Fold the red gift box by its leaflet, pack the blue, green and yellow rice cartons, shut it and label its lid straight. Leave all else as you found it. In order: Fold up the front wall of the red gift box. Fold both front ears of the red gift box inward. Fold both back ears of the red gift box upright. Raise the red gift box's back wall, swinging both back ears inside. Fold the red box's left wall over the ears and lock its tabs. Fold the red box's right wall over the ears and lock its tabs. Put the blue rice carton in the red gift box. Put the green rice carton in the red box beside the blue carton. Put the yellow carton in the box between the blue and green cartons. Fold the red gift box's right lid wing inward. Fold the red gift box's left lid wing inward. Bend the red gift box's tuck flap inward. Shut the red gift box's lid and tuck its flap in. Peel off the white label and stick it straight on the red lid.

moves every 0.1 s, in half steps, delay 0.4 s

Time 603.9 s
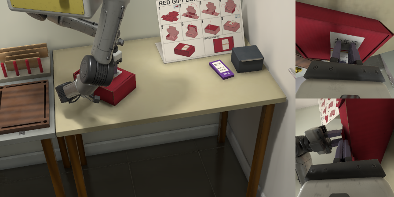C540 R443775625569517570490599486000e453710550 L452777637494599492581500441023e381706664

R500498500
R500496500 L500506500
R500498500
R500500500
R500500500
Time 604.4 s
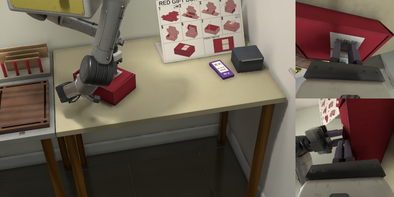C540 R443774625569517570490599486011e453710550 L452777637494599492581500441023e381706664

R500498500
R499496498
R492496489502498499500
R486494478e506500495
R479494468500500500500e510500493
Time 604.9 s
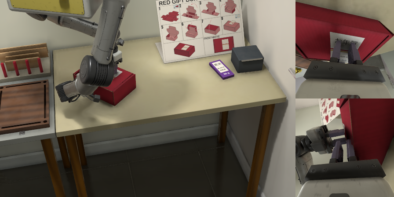C540 R443774625569517570490599486014e453710549 L452777637494600492581500441023e381706663

R477496465494502502500e502494486
R473502460488500507500
R473512460484500512500
R483534478487500510500e500504510
R498552497e505520544
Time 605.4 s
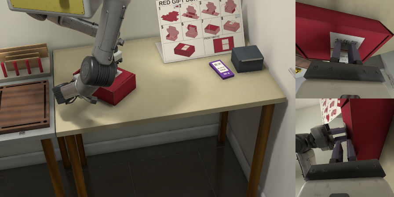C540 R439773619569518571490598485014e454710547 L452777637494600492581500441023e381706664

R512544513500500500500e506522545
R511526514
R507510510
hold
hold
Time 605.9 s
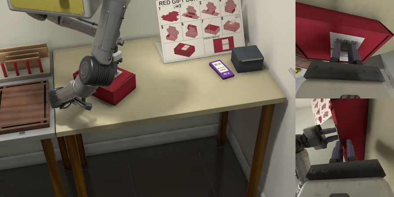C540 R436781615567527569484596478014e453711551 L452777637494600492581500441023e381706663

L489506486
L480506473
L473506463
L471506461
L474506462
L474506462
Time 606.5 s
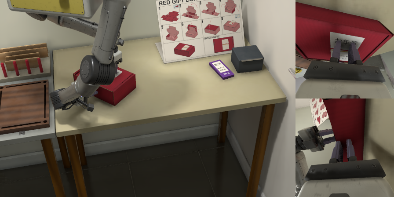C540 R437782616567527569484596478014e453711552 L452777637494600493581500441023e380706663

L473506463
L473506463
L474506465e486506491
L475506466
L483506478
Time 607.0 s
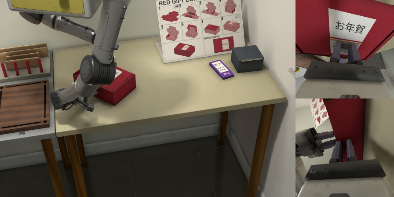C540 R437782616567527569484596478014e453711552 L445778627494600493581500441023e374709660

L490504487
hold
L498504497
R502500499500500500540 L499500498498500501540
R504494482500500500540 L499480498498500501540
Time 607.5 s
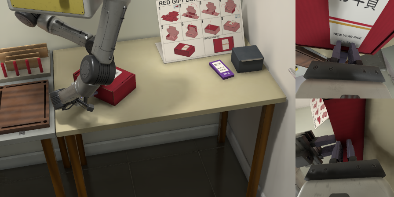C540 R437782616567527569484596478014e453711552 L440778621494600493581500441023e372710658

R509486461500500500540 L498456504497500500540
R509482448500500500540 L490442527499500498540
R509482448500500500540 L477446552503500498540
R506482451500500500540 L462460583506500498538e450464557
R507482450500500500539 L454476599506500498500e440456560
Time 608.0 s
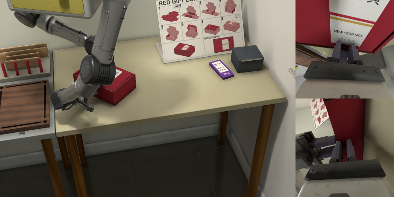C540 R437781614567527569484596478014e454710548 L440775620494599492581500441023e371710659

R507482450 L448484608505500496500e433452555
R508484454 L448486608505500496500
R505490469 L450486607506500495500
L452486603506500495500
L458486588505500496500
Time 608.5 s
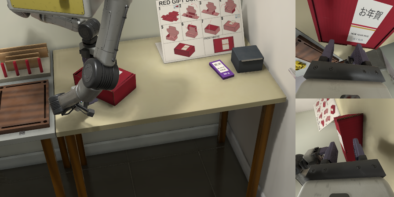C540 R439777602567527569484596478049e457707539 L433765635496600495581500441060e361703669

L469490563503500498500
L487496532
R502500499 L496500511
hold
hold
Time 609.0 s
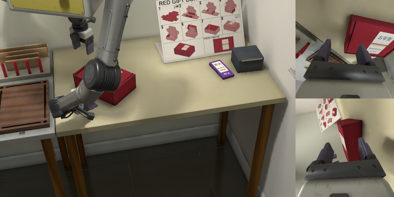C540 R440775596567527569484596478070e459704534 L420761663500600499581500441071e343690679

hold
hold
hold
hold
L500500497
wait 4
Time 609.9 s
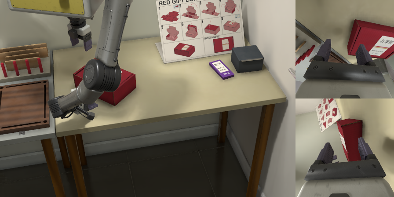C540 R440775595567527569484596478070e459704534 L419761666500600500581500441071e342689680

hold
hold
hold
hold
hold
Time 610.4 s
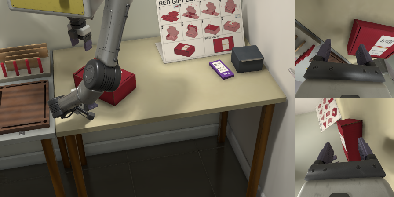C540 R440775595567527569484596478070e459704534 L419761666500600500581500441071e342690680

hold
hold
hold
hold
hold
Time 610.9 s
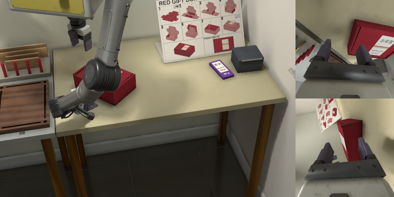C540 R440775595567527569484596478070e459704534 L419761666500600500581500441071e342690680

done
